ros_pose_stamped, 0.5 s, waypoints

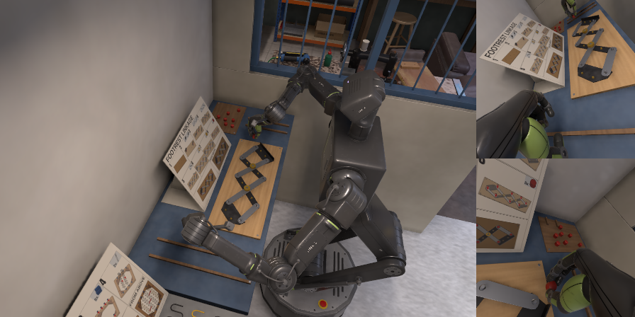R 405 -273 883, 1 0 -100, 74 -68 1, 10, tips 15 33 124, 25 57 126, 7 59 125, -10 43 56, -22 42 51. L 490 339 920, 0 0 -100, -38 93 0, 18, tips 17 -24 106, 17 -70 108, 6 -43 74, -10 -40 66, -21 -39 60. Base. Camera 270 936 1950, 12 -69 -71, -98 -21 4
right_pose: {position: {x: 0.4054, y: -0.2729, z: 0.8828}, orientation: {x: 0.915, y: 0.403, z: 0.004, w: 0.003}}
right_gripper: {position: 0.0097}
right_thumb: {thumb_x: 0.0153, thumb_y: 0.0331, thumb_z: 0.1241}
right_index: {index_x: 0.0245, index_y: 0.0571, index_z: 0.1257}
right_middle: {middle_x: 0.0066, middle_y: 0.0586, middle_z: 0.1249}
right_ring: {ring_x: -0.0101, ring_y: 0.0426, ring_z: 0.0556}
right_little: {little_x: -0.0219, little_y: 0.0418, little_z: 0.0505}
left_pose: {position: {x: 0.4896, y: 0.3391, z: 0.9202}, orientation: {x: 0.192, y: -0.981, z: 0.000, w: 0.002}}
left_gripper: {position: 0.0177}
left_thumb: {thumb_x: 0.0166, thumb_y: -0.0241, thumb_z: 0.1063}
left_index: {index_x: 0.0168, index_y: -0.0705, index_z: 0.1076}
left_middle: {middle_x: 0.0064, middle_y: -0.0431, middle_z: 0.0739}
left_ring: {ring_x: -0.0099, ring_y: -0.0400, ring_z: 0.0659}
left_little: {little_x: -0.0212, little_y: -0.0388, little_z: 0.0598}
base: {forward: 0.0000, left: 0.0000, turn_left: 0.000}

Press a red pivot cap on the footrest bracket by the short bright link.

right_pose: {position: {x: 0.3912, y: -0.2536, z: 0.8536}, orientation: {x: 0.915, y: 0.404, z: -0.001, w: 0.000}}
right_gripper: {position: 0.0000}
right_thumb: {thumb_x: 0.0168, thumb_y: 0.0464, thumb_z: 0.1196}
right_index: {index_x: 0.0221, index_y: 0.0498, index_z: 0.1226}
right_middle: {middle_x: 0.0061, middle_y: 0.0533, middle_z: 0.1227}
right_ring: {ring_x: -0.0106, ring_y: 0.0421, ring_z: 0.0562}
right_little: {little_x: -0.0215, little_y: 0.0418, little_z: 0.0505}
left_pose: {position: {x: 0.4896, y: 0.3390, z: 0.9201}, orientation: {x: 0.192, y: -0.981, z: 0.000, w: 0.003}}
left_gripper: {position: 0.0178}
left_thumb: {thumb_x: 0.0164, thumb_y: -0.0233, thumb_z: 0.1060}
left_index: {index_x: 0.0167, index_y: -0.0710, index_z: 0.1077}
left_middle: {middle_x: 0.0064, middle_y: -0.0431, middle_z: 0.0740}
left_ring: {ring_x: -0.0100, ring_y: -0.0404, ring_z: 0.0654}
left_little: {little_x: -0.0209, little_y: -0.0387, little_z: 0.0598}
base: {forward: 0.0002, left: 0.0001, turn_left: 0.000}
